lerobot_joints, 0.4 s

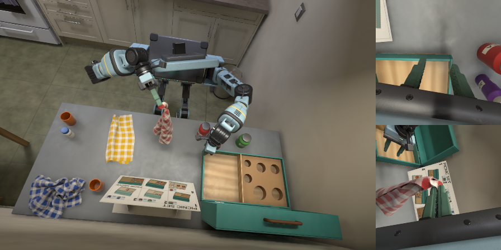R joints 155 29 -60 94 -99 78 -33, 562 -53 447, 73 53 -43, 53 -5 85, 2. L joints 157 27 -111 64 -59 90 -71, 647 209 161, 4 -13 -99, -97 24 -7, 46. Torso joints 225. Base. Camera 973 3 1111, -44 10 -90, -6 99 13
{"right_j1.pos": 155.2, "right_j2.pos": 28.9, "right_j3.pos": -59.6, "right_j4.pos": 93.5, "right_j5.pos": -99.1, "right_j6.pos": 77.8, "right_j7.pos": -32.9, "right_grip.pos": 2, "left_j1.pos": 157.4, "left_j2.pos": 27.4, "left_j3.pos": -111.2, "left_j4.pos": 64.4, "left_j5.pos": -59.0, "left_j6.pos": 89.6, "left_j7.pos": -70.6, "left_grip.pos": 42, "t1.pos": 225.4, "forward.pos": 0.0, "left.pos": 0.0, "turn_left.pos": 0.0}

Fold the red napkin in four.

{"right_j1.pos": 155.2, "right_j2.pos": 28.9, "right_j3.pos": -59.6, "right_j4.pos": 93.6, "right_j5.pos": -99.2, "right_j6.pos": 77.8, "right_j7.pos": -32.8, "right_grip.pos": 1, "left_j1.pos": 157.4, "left_j2.pos": 27.5, "left_j3.pos": -111.2, "left_j4.pos": 64.5, "left_j5.pos": -59.0, "left_j6.pos": 89.6, "left_j7.pos": -70.6, "left_grip.pos": 42, "t1.pos": 225.4, "forward.pos": 0.0, "left.pos": -0.2, "turn_left.pos": 0.0}
